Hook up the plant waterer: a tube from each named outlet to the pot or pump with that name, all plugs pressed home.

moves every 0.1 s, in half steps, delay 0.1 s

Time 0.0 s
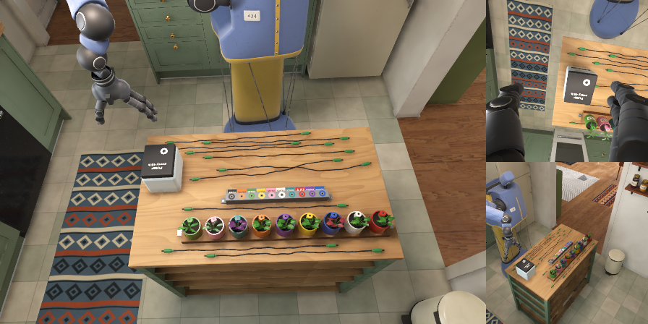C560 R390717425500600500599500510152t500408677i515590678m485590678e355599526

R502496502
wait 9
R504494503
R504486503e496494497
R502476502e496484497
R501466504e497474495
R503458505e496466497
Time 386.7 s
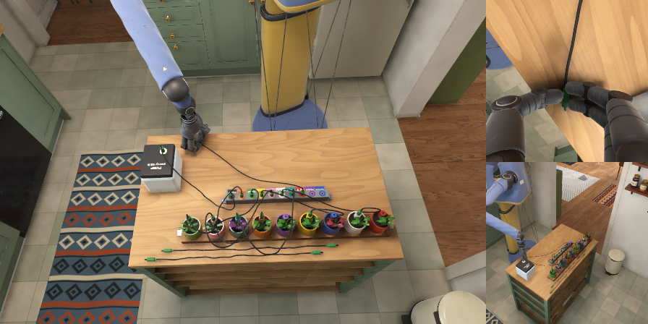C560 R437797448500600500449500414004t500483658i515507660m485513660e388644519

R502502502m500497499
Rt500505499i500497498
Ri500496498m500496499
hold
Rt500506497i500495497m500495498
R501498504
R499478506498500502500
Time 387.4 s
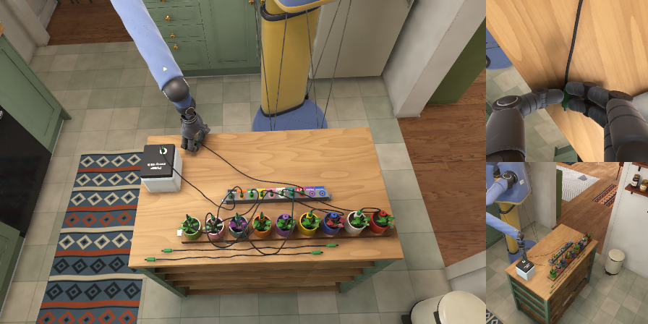C560 R437797448500600500449500414004t500483658i515507660m485512660e388644519

R501454506494498501500t500507497i500494497m500494498
R519432495486496500500e485492550
R541420480482494497500t500509496i500493496m500493497
R564424461479494493500
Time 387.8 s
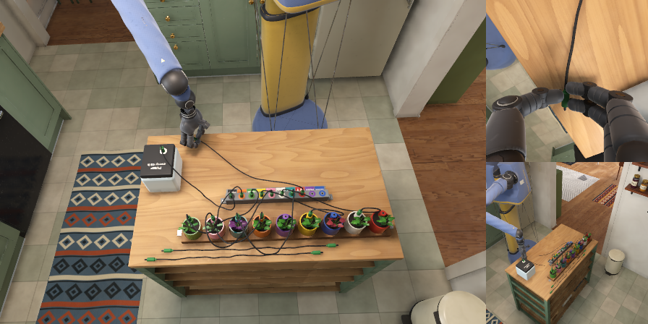C560 R439787447500600492451493413003t500483659i515507660m485512660e385642529

R580436447479492491500t500510495i500492496m500492496
R587444440479492489500
R590446438477492489500t500511494i500491495m500491495
R587446442477494489500
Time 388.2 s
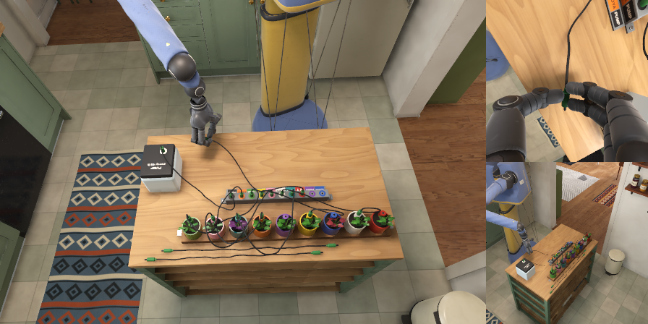C560 R459772432509596475456481412003t500484659i515507661m485512660e386642527

R591444444480494487500t500512493i500490494m500490495
R593446442480494487500
R591448442480494487500t500513493i500489494
R591448442480494487500i500488493m500489494
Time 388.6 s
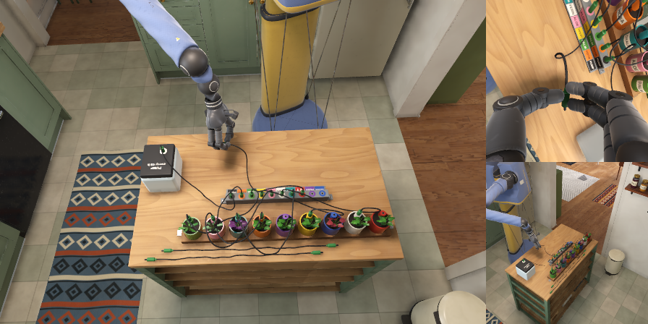C560 R477762420517591463457473414003t500484659i515507661m485512660e388643520

R591446442480496487500
R593448442480496487500t500514492i500487493m500488494
R593448444480496487500
R593448444482498487500t500515491i500487492m500487493
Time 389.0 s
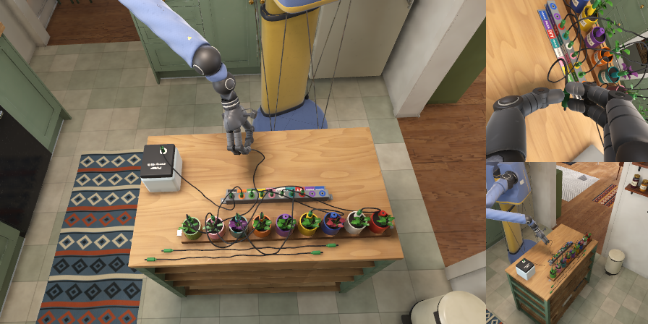C560 R497750407527583451457465417003t500484659i515507661m485512661e392644510

R593448444482498487500e525502449
R593448444482498487500t500517490i500486491m500486492e525500449
R593448444482498487500e530500448
R594450447482500487500e534502444
